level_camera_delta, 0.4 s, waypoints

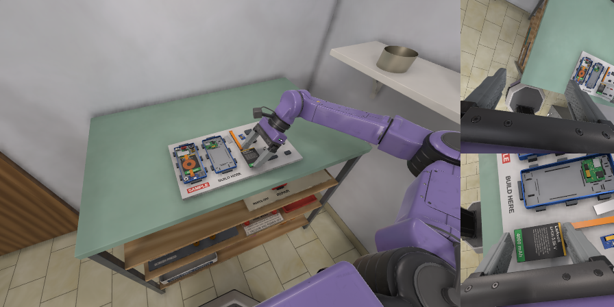R 73 490 440, -56 80 -23, -38 0 93, 80. L -485 144 217, 6 94 32, 82 -23 52, 94. Base. Head -22 48. Camera 529, 0 74 67, 100 0 0

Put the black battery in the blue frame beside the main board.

R499494500500500500494 L500500500
